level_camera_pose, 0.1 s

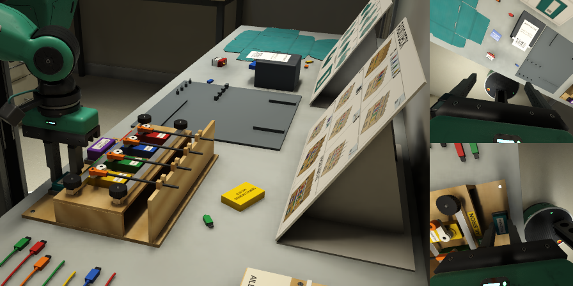R -232 402 698, 0 100 0, -96 0 29, 27. L 35 112 1409, 0 100 0, 0 0 -100, 110. Base. Camera 431, 1 43 90, 100 -3 0
R442601425500600500404500529027 L509528602500600500500500400110 B500500500

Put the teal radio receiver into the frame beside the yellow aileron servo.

R442601424500600500404500529042
